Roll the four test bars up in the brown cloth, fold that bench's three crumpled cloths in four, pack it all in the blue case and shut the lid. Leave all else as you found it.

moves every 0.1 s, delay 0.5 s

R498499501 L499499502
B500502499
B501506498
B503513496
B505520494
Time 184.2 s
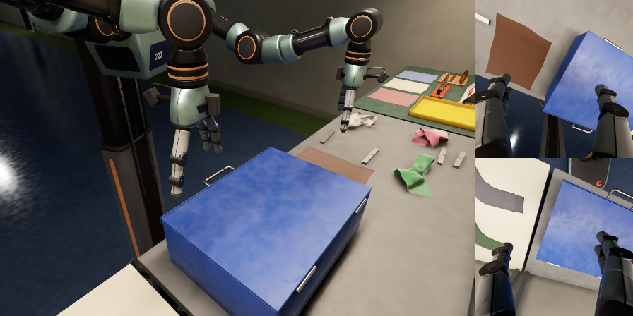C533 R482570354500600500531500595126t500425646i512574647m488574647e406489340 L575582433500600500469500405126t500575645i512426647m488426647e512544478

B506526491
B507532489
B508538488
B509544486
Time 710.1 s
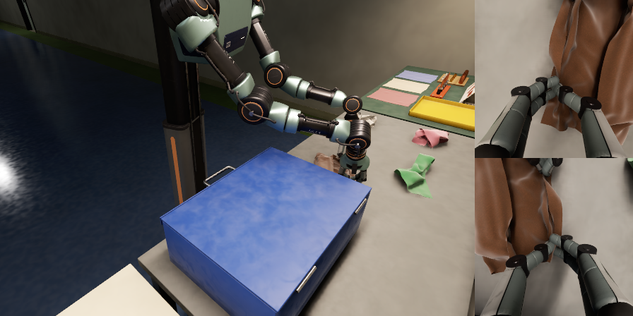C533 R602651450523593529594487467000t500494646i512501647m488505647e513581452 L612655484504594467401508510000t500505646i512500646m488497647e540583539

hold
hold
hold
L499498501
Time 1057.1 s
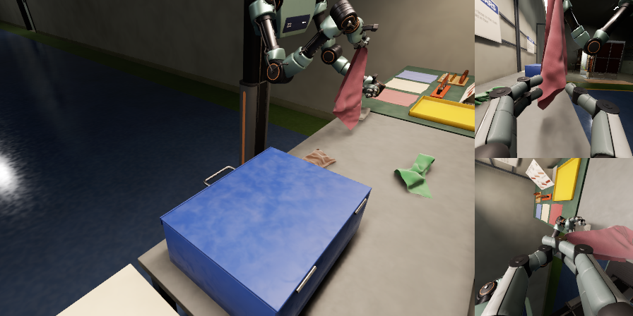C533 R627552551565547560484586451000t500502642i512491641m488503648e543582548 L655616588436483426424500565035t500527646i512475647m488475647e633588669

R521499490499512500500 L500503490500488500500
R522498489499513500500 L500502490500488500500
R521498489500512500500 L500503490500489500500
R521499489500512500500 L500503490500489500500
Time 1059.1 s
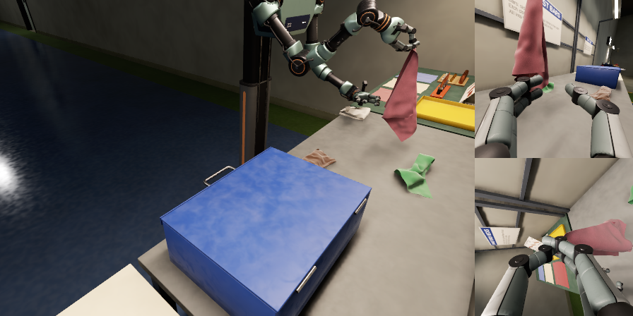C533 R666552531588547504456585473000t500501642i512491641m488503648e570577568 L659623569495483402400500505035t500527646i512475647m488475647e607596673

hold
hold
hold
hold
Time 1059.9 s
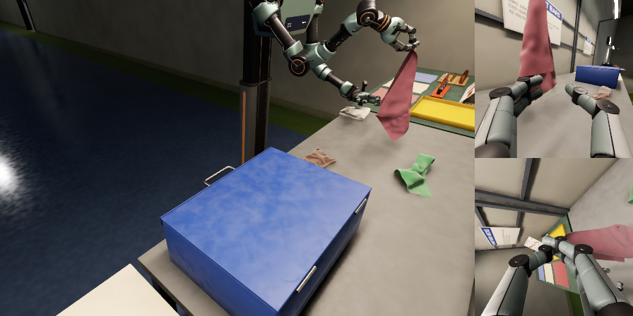C533 R666552531588547504456585473000t500501642i512491641m488503648e570577568 L659623569495483402400500505035t500527646i512475647m488475647e607596673

hold
hold
hold
hold
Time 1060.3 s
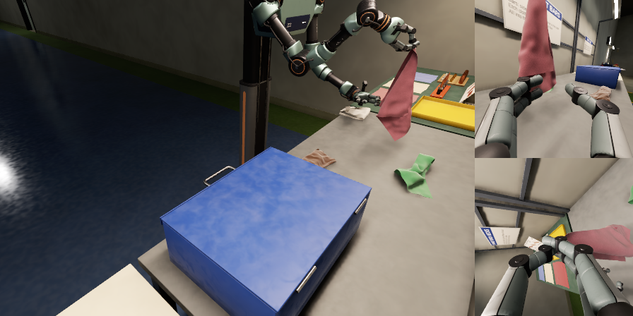C533 R666552531588547504456585473000t500501642i512491641m488503648e570577568 L659623569495483402400500505035t500527646i512475647m488475647e607596673

hold
hold
hold
hold
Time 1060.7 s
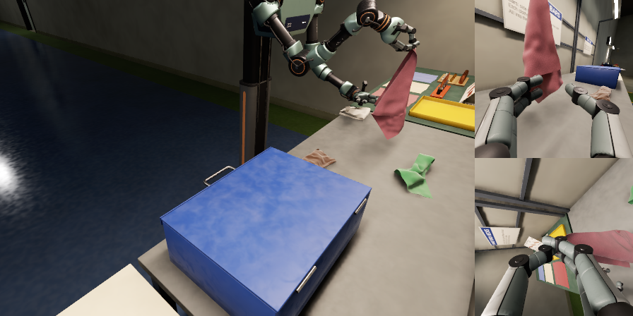C533 R666552531588547504456585473000t500501642i512491641m488503648e570577568 L659623569495483402400500505035t500527646i512475647m488475647e607596673

hold
hold
hold
hold
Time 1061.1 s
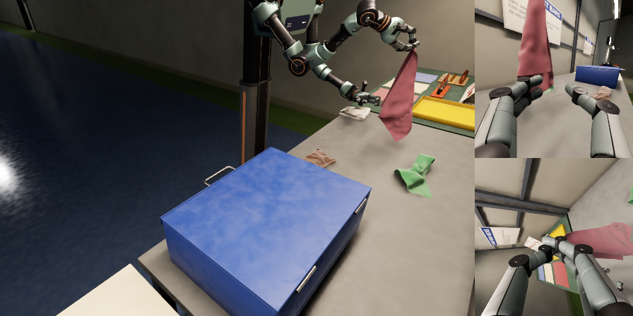C533 R666552531588547504456585473000t500501642i512491641m488503648e570577568 L659623569495483402400500505035t500527646i512475647m488475647e607596673

hold
hold
hold
hold
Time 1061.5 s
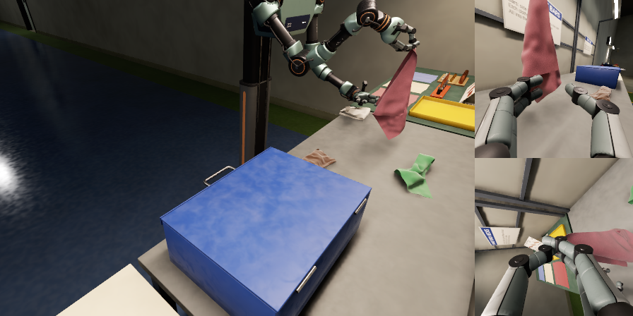C533 R666552531588547504456585473000t500501642i512491641m488503648e570577568 L659623569495483402400500505035t500527646i512475647m488475647e607596673

hold
hold
hold
hold
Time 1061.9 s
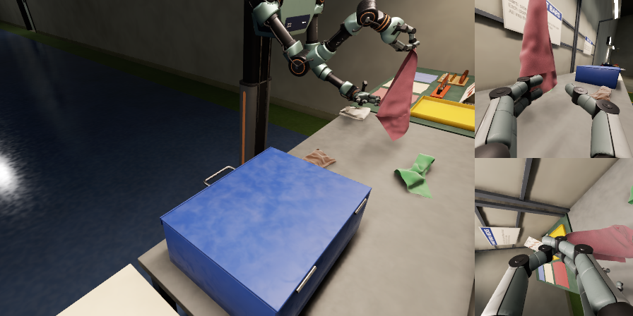C533 R666552531588547504456585473000t500501642i512491641m488503648e570577568 L659623569495483402400500505035t500527646i512475647m488475647e607596673

hold
hold
hold
hold
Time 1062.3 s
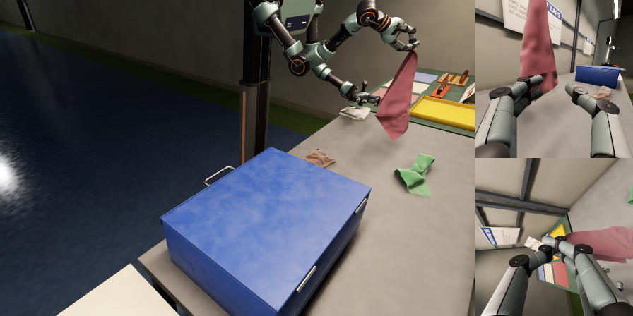C533 R666552531588547504456585473000t500501642i512491641m488503648e570577568 L659623569495483402400500505035t500527646i512475647m488475647e607596673

hold
hold
hold
hold
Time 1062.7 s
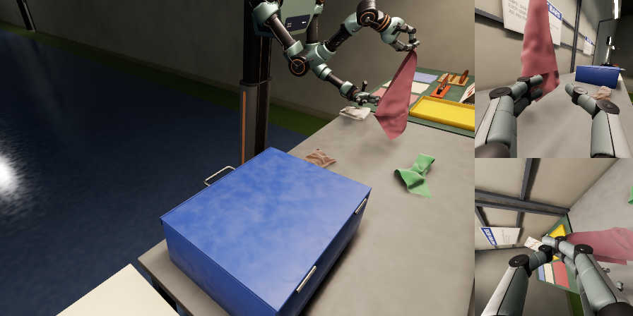C533 R666552531588547504456585473000t500501642i512491641m488503648e570577568 L659623569495483402400500505035t500527646i512475647m488475647e607596673

hold
hold
hold
hold
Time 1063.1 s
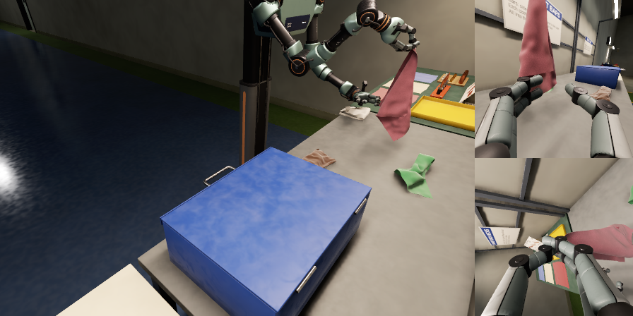C533 R666552531588547504456585473000t500501642i512491641m488503648e570577568 L659623569495483402400500505035t500527646i512475647m488475647e607596673

L495496494t500495500i500506500m500505500
L491492487500501500500
L489490483500502500500t500495500m500505500
L489491482500502499500t500495500i500505500m500505500
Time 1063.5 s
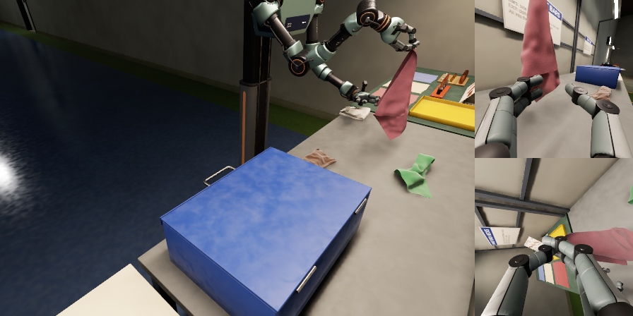C533 R666552531588547504456585473000t500501642i512491641m488503648e570577568 L659623569495483402400500505035t500527646i512475647m488475647e607596673

L490491483t500497499i500503499m500503499
L492491482500501500500t500489496i500509497m500508497
L494492482t500497499i500503499m500502499
L496493482500501500500t500493498i500506499m500506499
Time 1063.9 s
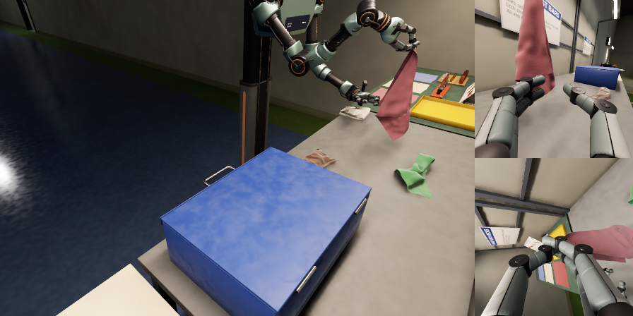C533 R666552531588547504456585473000t500501642i512491641m488503648e570577568 L656621565494483402400500506025t500522646i512480647m488479647e606596670

L498496489t500504502i500497501m500499501
L499497496t500499500i500501500m500501500
Lt500504502i500496501m500497501
Lm500498501
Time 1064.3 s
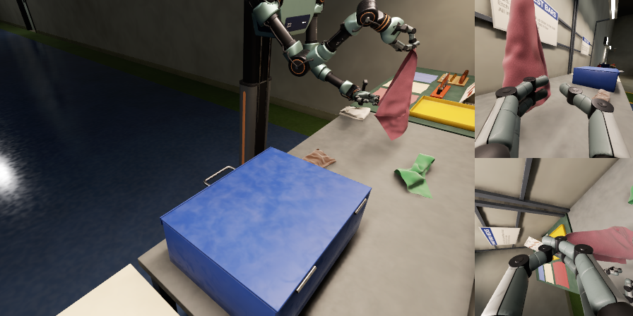C533 R665552531588547504456585473000t500501642i512491641m488503648e570577568 L653617557492483402400500508011t500514643i512486645m488485645e604595665

hold
hold
R499499500 L500499501
hold
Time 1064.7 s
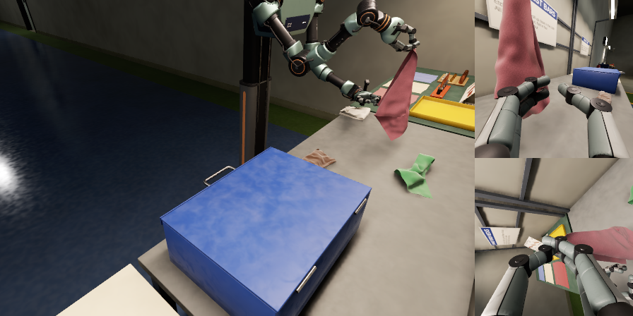C533 R666552530588547504456585473000t500501642i512491641m488503648e570577568 L652617554492483402400500508012t500515644i512486646m488485645e605595663

L500499501
hold
hold
L501499497
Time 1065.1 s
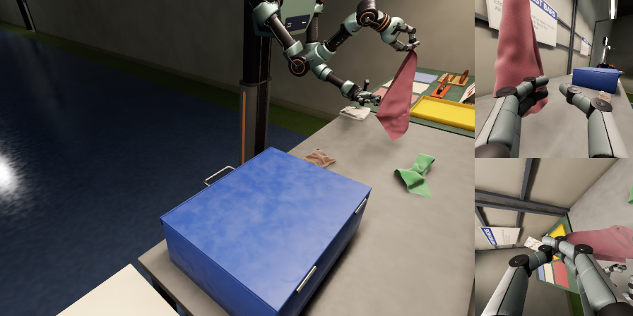C533 R665552531588547504456585473000t500501642i512491641m488503648e570577568 L652617554492483402400500508016t500517645i512484646m488484646e605595663

L504499494
L505498492
L505498492
L505498492
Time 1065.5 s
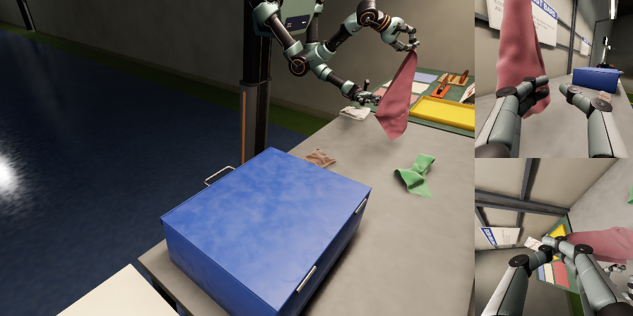C533 R665552530588547504456585473000t500501642i512491641m488503648e570577568 L653617554492483402400500508016t500517645i512484646m488484646e605595663

L505498492
L505498493
L506498493
L506499493
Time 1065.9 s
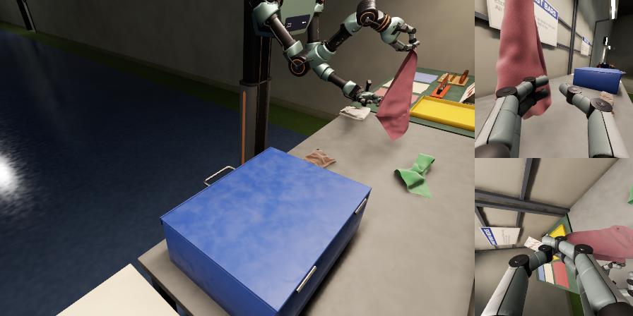C533 R666552530588547504456585473000t500501642i512491641m488503648e570577568 L655617551492483402400500508016t500517645i512484646m488484646e608594660

L506498493
L503499496
hold
hold
